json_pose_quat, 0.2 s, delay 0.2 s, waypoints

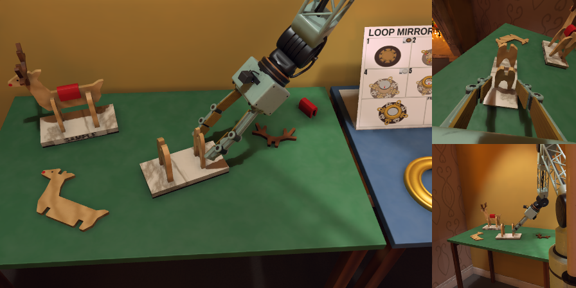R 680 -561 89, 67 24 -70, 35 -94 1, 73. Camera 713 159 856, -5 -68 -73, -100 7 1
{"arm": {"position": [0.680, -0.561, 0.089], "rotation": [0.065, -0.907, -0.164, -0.381], "gripper": 0.073}}

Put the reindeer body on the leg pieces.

{"arm": {"position": [0.677, -0.561, 0.100], "rotation": [0.065, -0.909, -0.163, -0.378], "gripper": 0.072}}
